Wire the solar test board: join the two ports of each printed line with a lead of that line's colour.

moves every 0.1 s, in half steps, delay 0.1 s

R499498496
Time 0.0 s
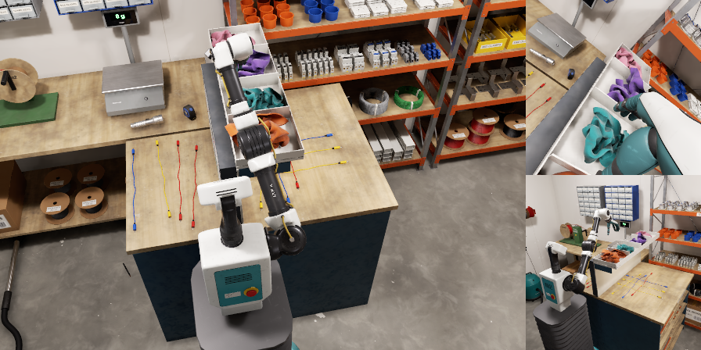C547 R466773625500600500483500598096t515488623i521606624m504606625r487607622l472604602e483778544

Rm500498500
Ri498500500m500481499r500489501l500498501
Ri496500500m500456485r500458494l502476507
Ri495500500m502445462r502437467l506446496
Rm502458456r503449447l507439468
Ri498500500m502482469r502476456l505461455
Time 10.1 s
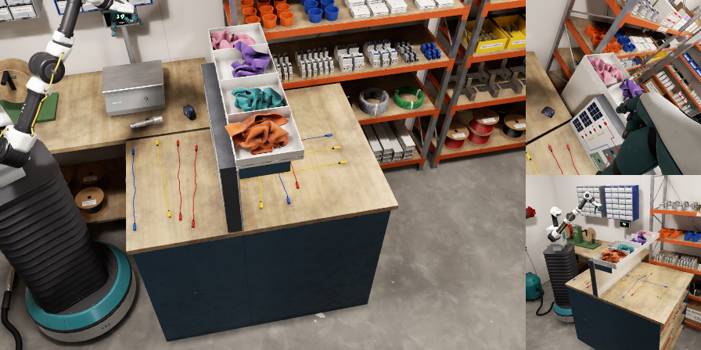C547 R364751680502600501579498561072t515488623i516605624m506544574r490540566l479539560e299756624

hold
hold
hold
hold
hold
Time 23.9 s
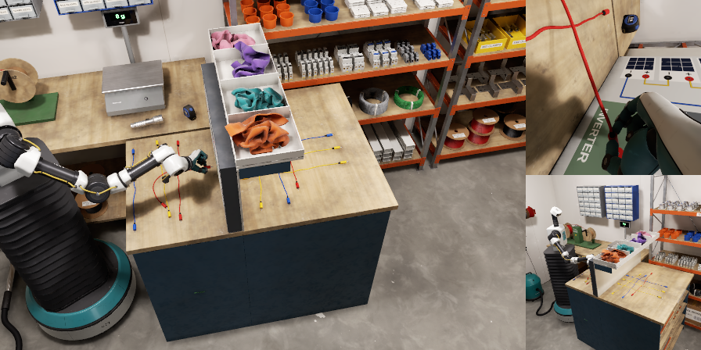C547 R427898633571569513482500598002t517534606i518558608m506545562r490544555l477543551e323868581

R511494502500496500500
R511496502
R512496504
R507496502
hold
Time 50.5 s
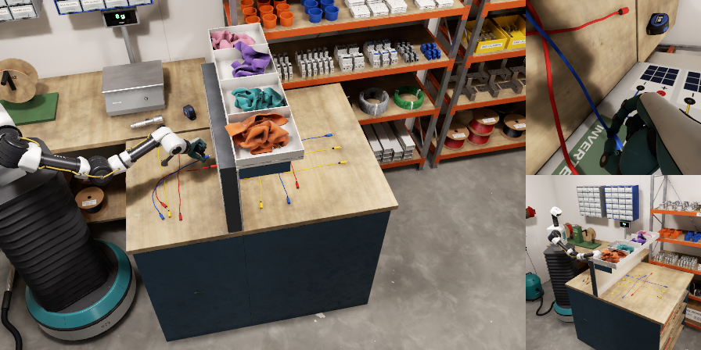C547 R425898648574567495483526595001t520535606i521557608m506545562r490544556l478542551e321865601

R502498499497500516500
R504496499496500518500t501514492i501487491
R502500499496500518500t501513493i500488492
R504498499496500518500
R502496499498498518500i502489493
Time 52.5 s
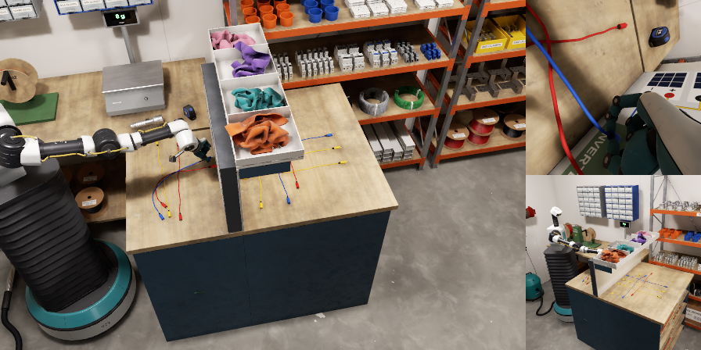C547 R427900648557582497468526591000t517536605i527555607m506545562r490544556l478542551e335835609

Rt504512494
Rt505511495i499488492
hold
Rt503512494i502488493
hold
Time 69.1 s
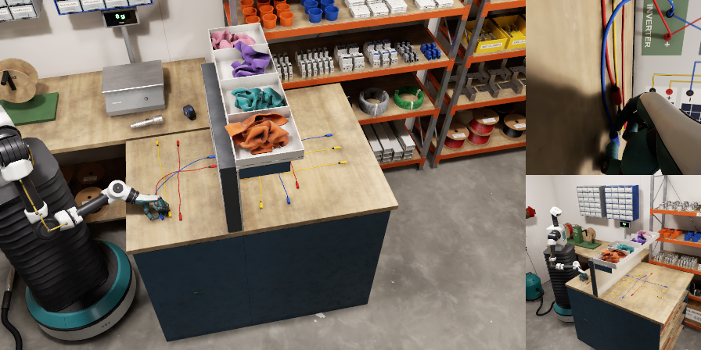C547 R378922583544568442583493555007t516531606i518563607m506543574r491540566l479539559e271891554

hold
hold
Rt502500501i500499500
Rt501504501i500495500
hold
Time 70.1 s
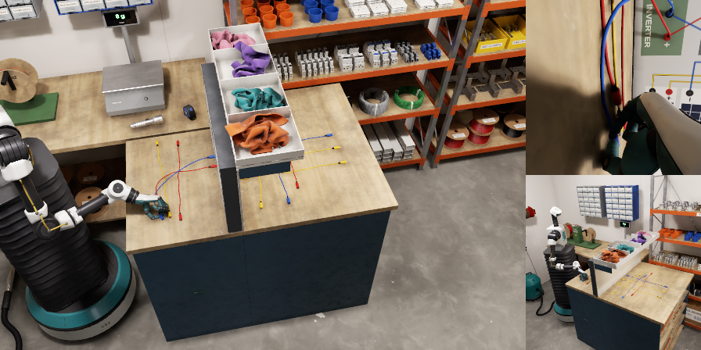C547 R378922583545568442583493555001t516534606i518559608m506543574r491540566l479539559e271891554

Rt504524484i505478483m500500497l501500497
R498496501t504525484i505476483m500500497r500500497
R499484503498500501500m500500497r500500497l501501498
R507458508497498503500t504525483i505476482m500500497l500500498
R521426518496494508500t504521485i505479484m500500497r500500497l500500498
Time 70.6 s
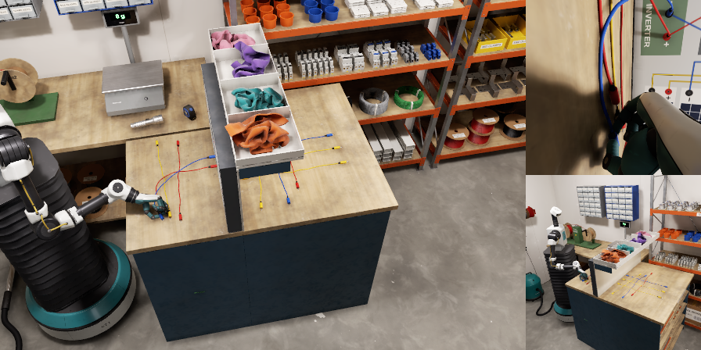C547 R378921583544568442583493555001t517535606i519558608m506543569r490540562l479539556e271891554

R542414534497486514500t503518489i503483488m500500497l500500498
R562422548493476522500t502513492i502487491m500500497r500501497l500501498
R577436559494466525500t502512493i502488492m500500497r500501497l500501498
R583448570496458525500t502513492i500487491m500501498l500501498
R576458575499452522500t503515492i499485490r499501499
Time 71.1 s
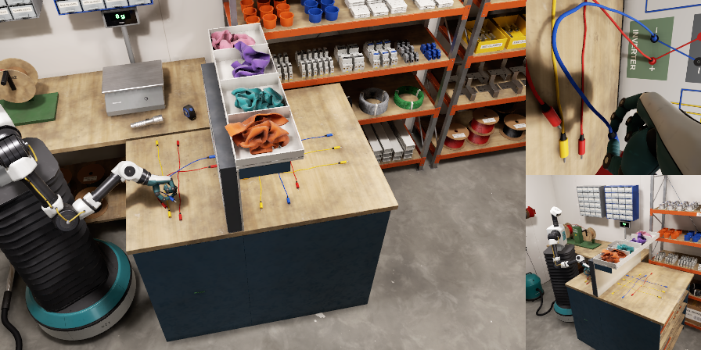C547 R393902594544573447570509571000t516535606i520558608m506543564r491541557l479541552e290888561

R571454578501448515500t504518489i503482487m500502499l500501499
R564448581505446509500t504520488i501480485r499502499
R557442579507446502500t506522486i504478483
R551434575509446497500t506525483i505476480
R547426572510446492500
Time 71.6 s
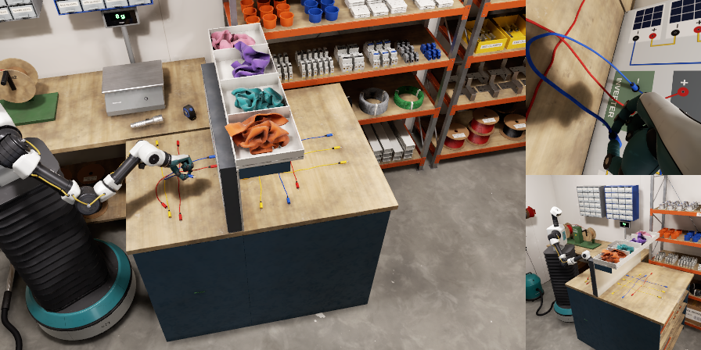C547 R411890616556578472529513595002t516535606i519558609m506546562r490543556l478542551e312878574

R545422566512448487500
R548420561515448482500
R545436543513458483500
R539458524510470486500
R523480511505484492500
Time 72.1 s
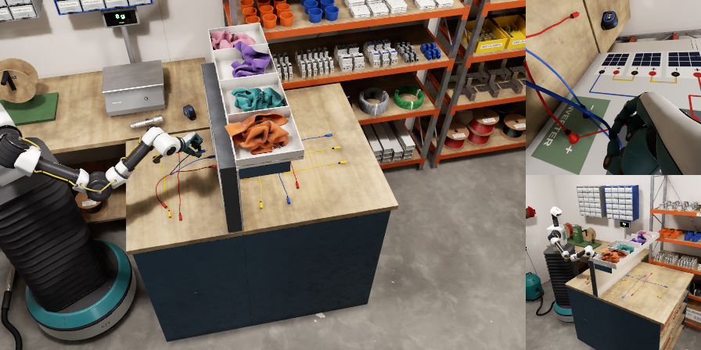C547 R425872632570571507488502599002t516535606i519558609m506546562r490543556l478542551e326865580

R508490504503494497500
Rt505521486i504479484
Rt505517490i504483488m500500498r500501498l500501499
Rt504513493i502486491
Rt504511494i502488492m500500499r500501499
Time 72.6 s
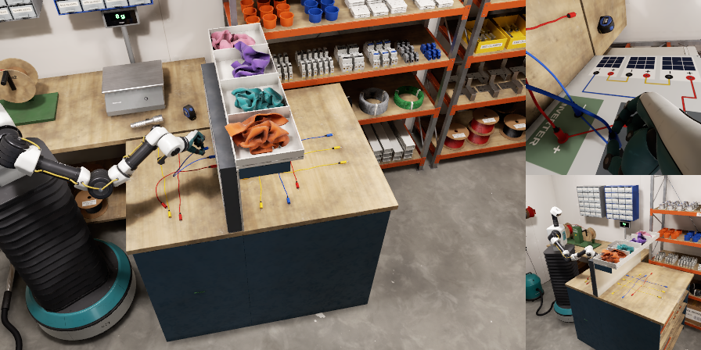C547 R427871633571570512483500599002t517535606i518558608m506546561r490543555l478542550e328861580

Rm500500501
R496498499
hold
hold
hold
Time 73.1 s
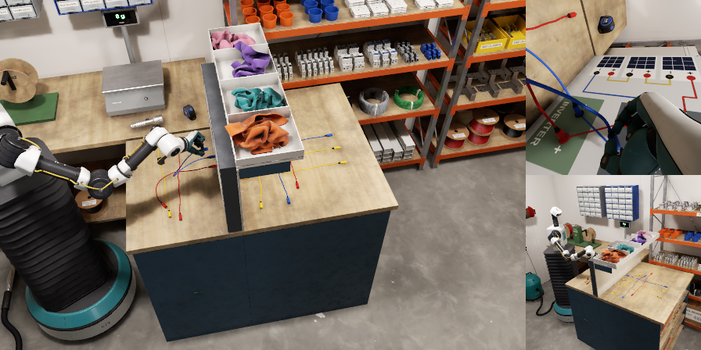C547 R427871633571570512483500599002t519534607i518557608m506546562r490544555l478543550e328862580

R496496501500498500500
R498496501498494507500t500513493r500500501l500499501
R503494501497490514500
R504494501496488518500
R503496501496488518500
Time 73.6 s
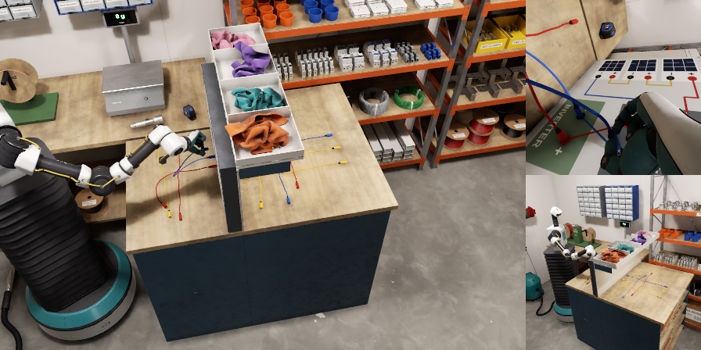C547 R428871633566574514478501598002t519534607i518557608m506546562r490544556l478542551e330858582

R499494503498492511500
R496494501
hold
hold
hold
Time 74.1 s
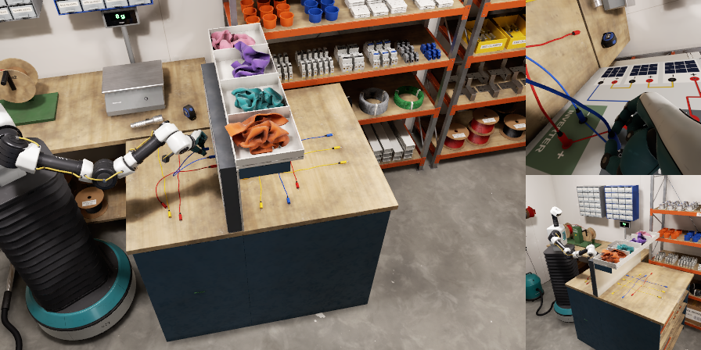C547 R428871633560579516474500596002t519534607i519557608m506546562r490544556l478542551e334852585

hold
R499496503499502503500
R501496502499506503500
R503496501
R502496499
R504496501
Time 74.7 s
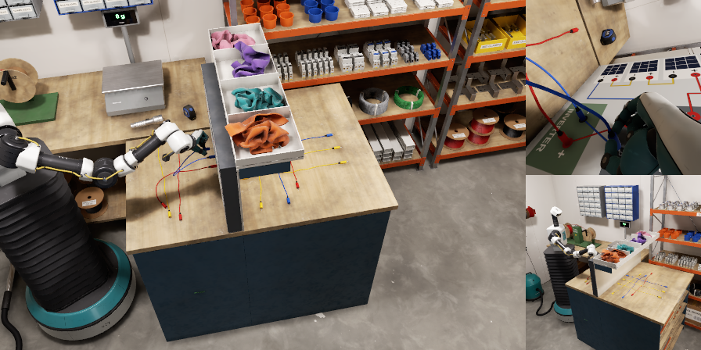C547 R429871633559580514476500597002t519534607i519557608m506546562r490544556l478542551e334852586

R507496502
Rt499512493l501500500
hold
hold
hold
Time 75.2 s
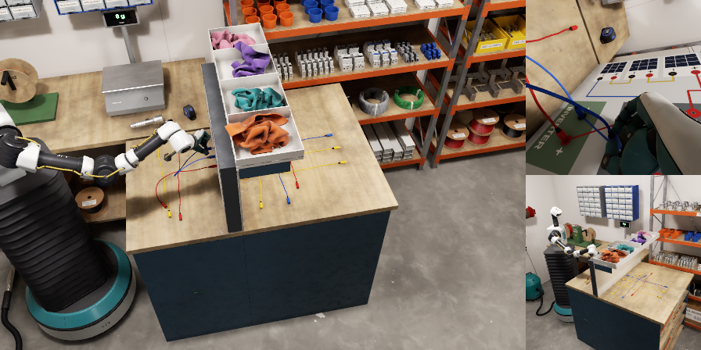C547 R430871633559580514476500597002t518534606i518558608m506546562r490544556l478542551e335850587

hold
hold
R499494503499502503500
R499494503498506507500
R501494504
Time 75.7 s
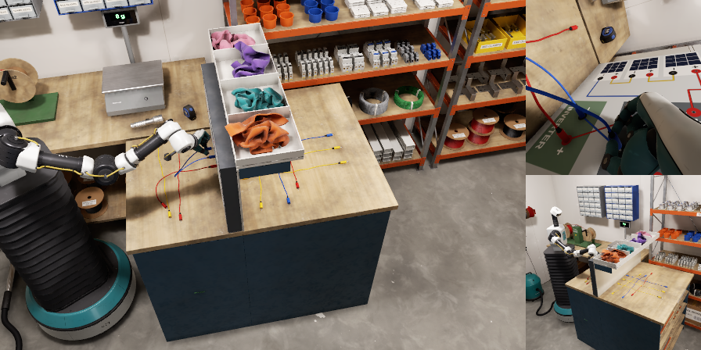C547 R431871633558580513477501597002t517534606i518558608m506546562r490544556l478542551e335849588

R501494504
R503496503t500514493i502487492
R503496501t500516491i503485490
R501496502t501519489i502483489
Rt503521486i500483488
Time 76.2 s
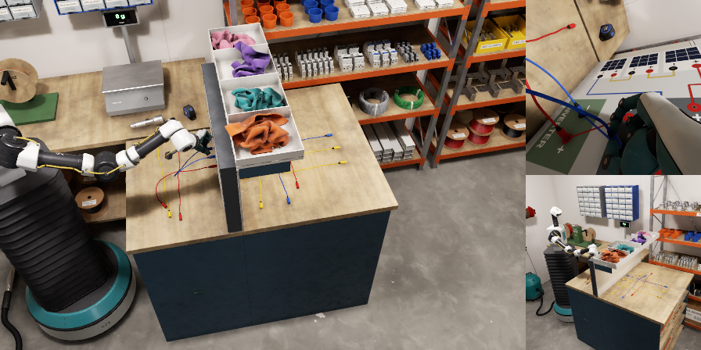C547 R432871633557582512479500598002t516534606i522556607m506546562r490544556l478542551e336847589

Rt504524484i503480485
Rt505526481i505478482
hold
hold
R498494501
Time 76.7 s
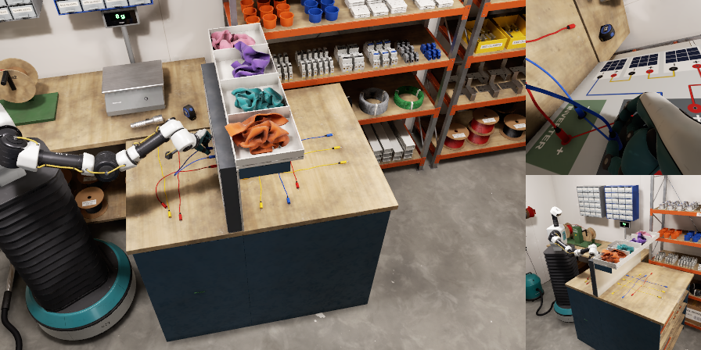C547 R432871634556582512479500598002t516534607i519557608m506546562r490544556l478542551e336846590

R500496500501498497500
R502496499
R504494499
hold
hold
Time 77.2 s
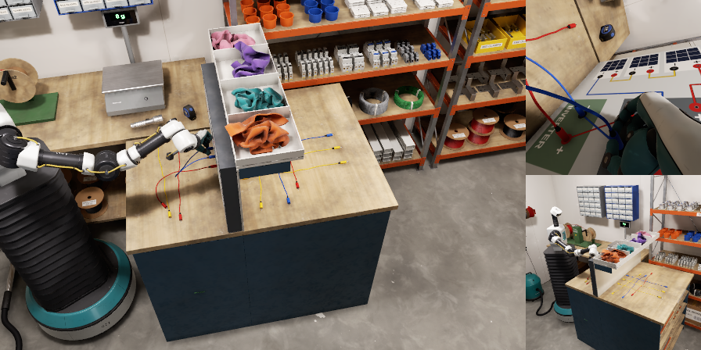C547 R432872634557581513478500598001t517535606i519557608m506546562r490544556l478542551e337846590

hold
hold
hold
hold
hold
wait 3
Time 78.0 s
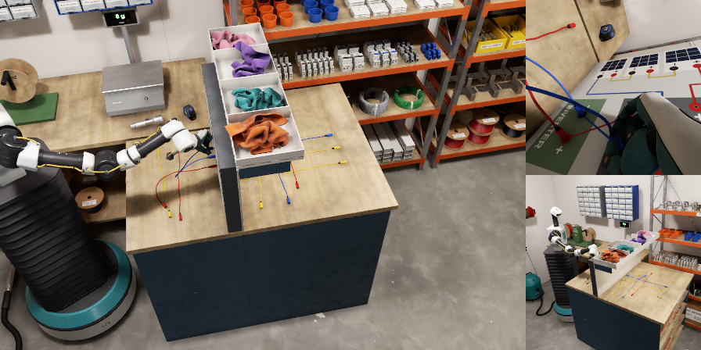C547 R433872634557581513478500598001t517535606i519557608m506546562r490544556l478542551e337845590

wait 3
R496494499t501516490i503485490
R493498498501502496500t500503499i500497499
R490498497503502480500t500498500i500501500
R489498498506502464500t501496500i500503500
R485500499508502452500t501494500i500507500m500499502r500499501l500499501
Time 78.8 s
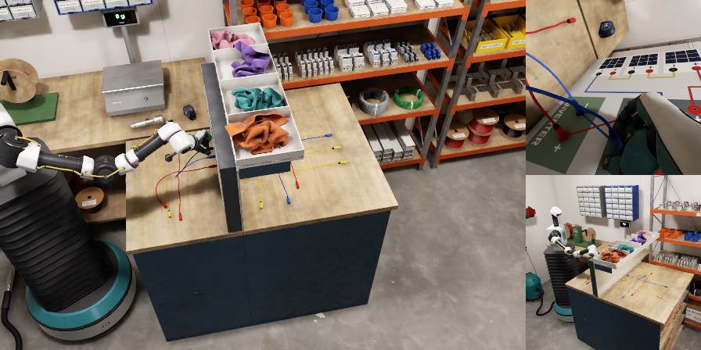C547 R432872634565575513479501598003t517534607i518559608m506546562r490544556l478542551e335850587

R485500499509502450500t500494500i499507499m500498506r500500503
R485500499509502450500t500497500i499504499m500498507r500499504l501498505
R485498501511502449500t500501500i499501500m500499507r500496505l501499504
R485498501511504449500m500500506r500498506l500500504
R487500500510504452500t500501500m500500505r500500504l500499504
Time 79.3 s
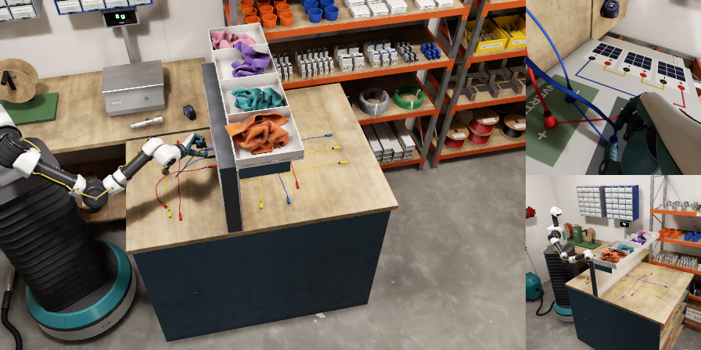C547 R430871633591539517482500598010t517529606i517565608m506543570r490540561l478540555e322869575

R491500499505502468500r500501503l501499504
Rr500500502
R498494501
Rr500499501
R496496501
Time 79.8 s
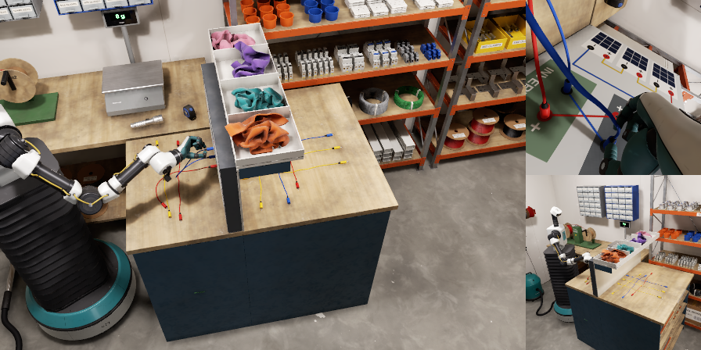C547 R430870633596521516483500599010t517529606i517565608m506543574r490541565l479539559e316874571

hold
hold
R496494499
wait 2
R496496501
hold
Rt500505500i501495500
R499496503
Ri501495500
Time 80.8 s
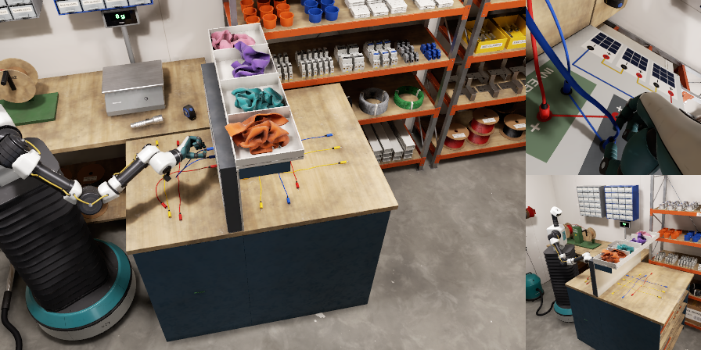C547 R429870633596521516483500599006t517531606i518563608m506543574r490540566l479539559e316874571

Ri500495500
Rt500501500i500495500
Rt500501500i500495500
Rt500503500i501494500
Rt500503500i501495499
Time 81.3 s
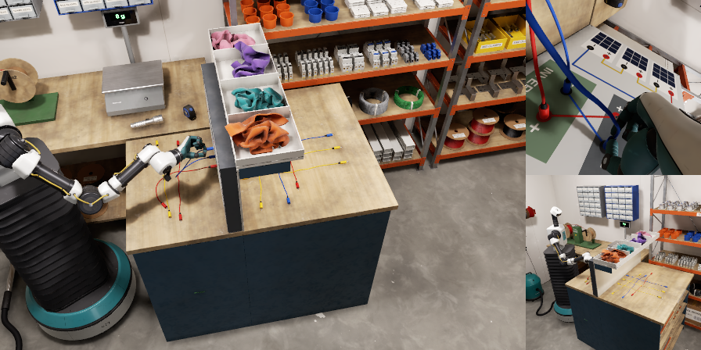C547 R430870633596521517483500599000t517535606i518556608m506543574r490540566l479539559e316874571

Rt500500499i500498498
R501494502t501506496i501493495m500500498r500500498l500500499
R503494501t501511494i502489493m500500497r500500497l500500497
R507494502t502513493i503487492m500500497
R513494502m500500497r500500497l501500497
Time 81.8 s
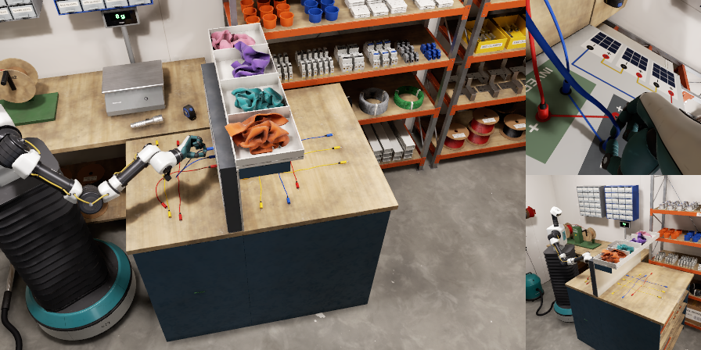C547 R430870634596521517483500599000t518535606i519554608m507543572r490540564l479539558e316874572

R520494503m500500497r500500497l501501497
R525496504m500500497
R527498503m500500497r500500497l500500498
R529500502i503487493m500500497l500500498
R535500502m500500497r500501497l500500498
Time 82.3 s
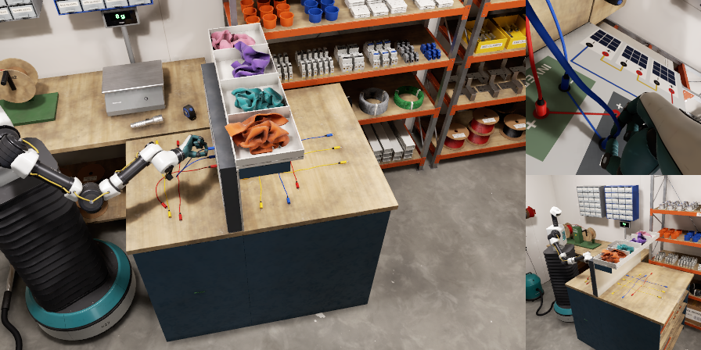C547 R432869634596521517483500599000t519535605i519555607m507543567r490540560l479540554e318872573

R537502503
Rm500501498l500501499
Rt500512496m500501498r499501499l500501499
hold
hold
R513500502t500507499i501492498
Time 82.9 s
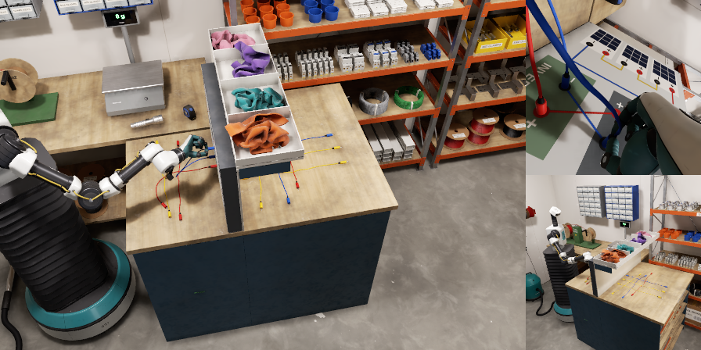C547 R432869634596521517483500598000t519535603i519556606m507544563r490541557l478541552e320871575

R495498498t500501500i500499500
R493496498t500498500i500502499m500500501r501500500
Rt500495500i499504499
R487488500499502503500
R477480500497504510500t500498500
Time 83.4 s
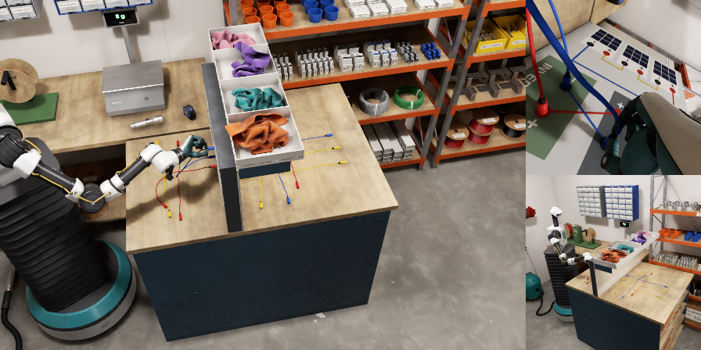C547 R432870634596521516483500599002t518534604i519557605m507544564r490541557l478541551e318873572

R457484499497510520500t500501500i499503501m500499503r499499502l500499502
R439500490495518532500t499500501i499503501m500499506r499499504l500499503
R422528477495526538500t499499502i499503502m500499507
R412550464497534537500m500500506r500500506l501499505
R408564451499538532500i500501501m500500504
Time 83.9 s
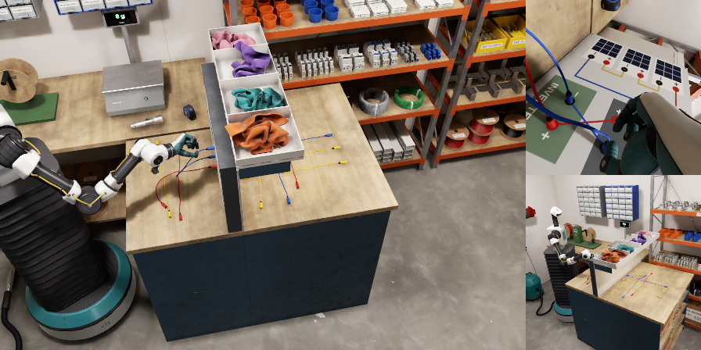C547 R420871631591541504495501600006t518532605i518562607m507543569r490540560l478540554e313877572

R409568442499538528500i500501500r500500504l500500504
R412568438502540523500m499500502r500500502l500500502
R415568437502542518500
R415572435505546515500
R418574434508550510500
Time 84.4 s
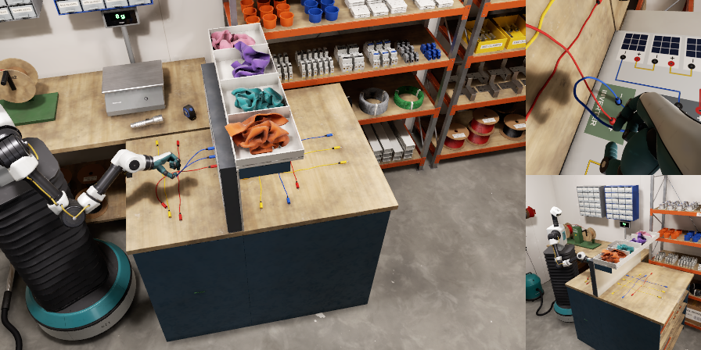C547 R399888616577560478525503597007t518531606i518563608m506543574r490540565l478539559e294887564

R428580441510554505500
R440580452512556498500
R461564469511546496500
R481544488507532495500
R495520498503516497500
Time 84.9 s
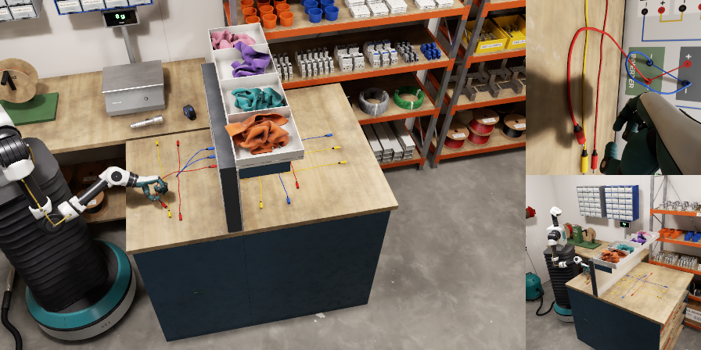C547 R379909599556568452568495573007t518531606i518563608m506543574r490540566l479539559e272893563

hold
hold
hold
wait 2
R501498504
R503498503
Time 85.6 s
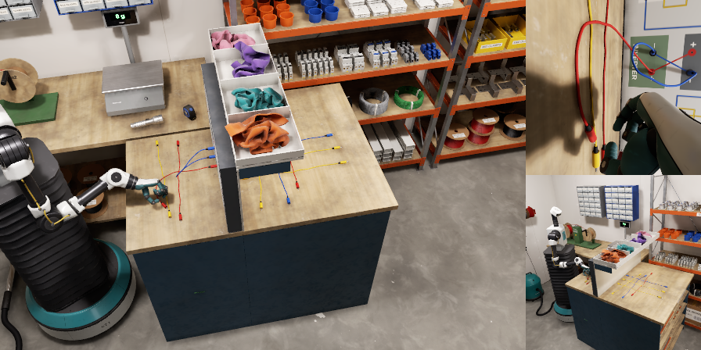C547 R379912599553568449573493568007t518531606i518563608m506543574r490540566l479539559e270894565

hold
hold
hold
R498506501
R497516499
R497524499500504500500
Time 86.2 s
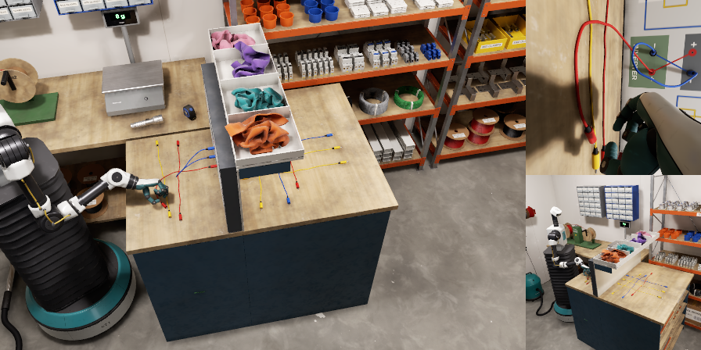C547 R379913599553568449573493568007t518531606i518563608m506543574r490540566l479539559e271894565

R498526501
R498528501499502498500
R498528501
R498522501500502500500
R498512501
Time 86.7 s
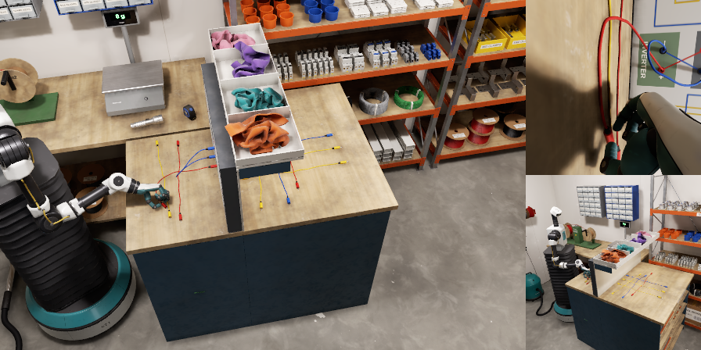C547 R379921598552567448574493566007t518531606i518563608m506543574r490540566l479539559e269894566

hold
R500502500t501499501
R501502502
hold
R503502503
